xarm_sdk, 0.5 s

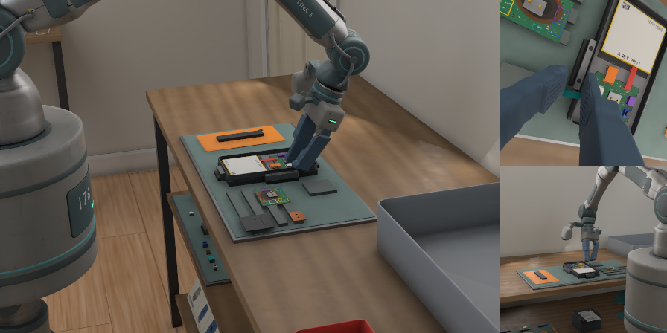R 547 226 56, -42 3 -91, -37 91 20, 20. Base. Camera 574 -1356 706, -7 92 -39, 100 6 -4
arm.set_servo_cartesian([547.2, 226.2, 56.0, 167.5, -22.0, -152.8])
arm.set_gripper_position(188)
base.move(0.0, 0.0, 0.0)

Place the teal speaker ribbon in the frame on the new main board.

arm.set_servo_cartesian([550.7, 295.6, 55.3, 166.8, -21.5, -190.1])
arm.set_gripper_position(178)
base.move(0.0, 0.2, 0.0)
